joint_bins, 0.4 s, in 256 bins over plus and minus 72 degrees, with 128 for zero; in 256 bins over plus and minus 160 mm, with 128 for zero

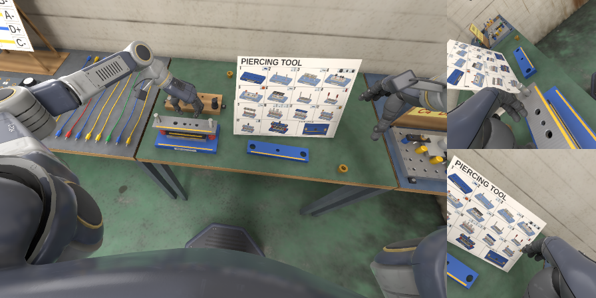R joints 70 63 -54 120 59 -101 27, 431 -300 326, 0 0 -100, 100 0 0, 96, tips 15 -12 123, 21 106 124, 4 106 125, -13 107 122, -28 104 102. L joints 47 75 -96 66 116 -68 -79, 522 199 136, -1 0 -100, -2 100 0, 40, tips 15 -19 124, 24 -74 125, 6 -74 125, -10 -40 67, -22 -39 60. Torso joints 711. Base. Head 8 62. Camera 98 9 693, 46 7 -88, 14 -99 0

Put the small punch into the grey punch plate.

128 128 128 128 128 128 128 255 128 128 128 128 128 128 128 128 128 128 128 128 128 128 128 118 130 123 117 117 162 180 106 128 128 128 128 128 128 128 128 128 128 128 128 128 128 128 128 128 128 128 128 128
